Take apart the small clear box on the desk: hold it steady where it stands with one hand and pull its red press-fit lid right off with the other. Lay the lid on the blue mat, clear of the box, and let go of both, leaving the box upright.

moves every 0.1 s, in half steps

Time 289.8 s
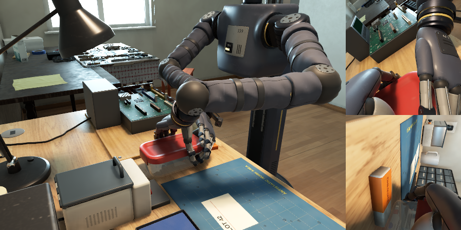C522 R511601419432559456551495414069t510507625i519590625m502591625r483642601l462624584e497565533 L505594417506599509547505412096t516518620i520389622m504404625r488401621l472393601e586547406

Lm500501500
Lt499479506i500514505m500504500r500503501l500503502
Lt500459506i500523506m500509500r500506501
Lt501444502i500531506m500515499r500508501l500504502
Li500530506
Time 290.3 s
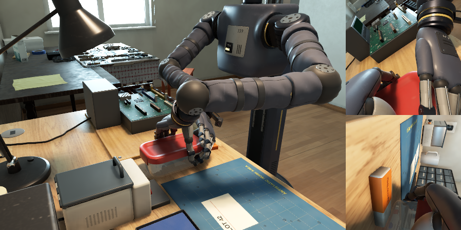C522 R511601419432559456551494414069t510506625i519590625m502591625r483642601l462624584e497566533 L505594416506599509547505412095t515509623i521393623m504405625r487402622l472396602e586547406

Lm500516499r500509501
R496524499 L498504500i500529506m500517499l500501500
R496526499 L496500501t501454500
R494528499 L494496501500500500500
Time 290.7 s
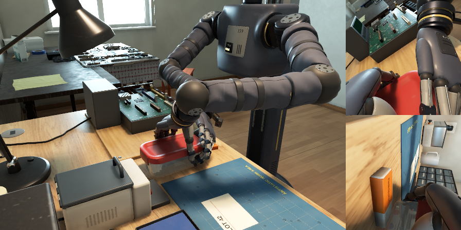C522 R511601419432559456551494414069t509506624i519589625m502591625r483642601l462624584e497566533 L506593416507599509547505412096t517508623i521390622m503404625r487401622l472396602e586547406

R494528499506500497500 L492490499
R494528499 L492486499
R494528499 L494482501
R494528501 L494478501t498454500i499533506r501510501
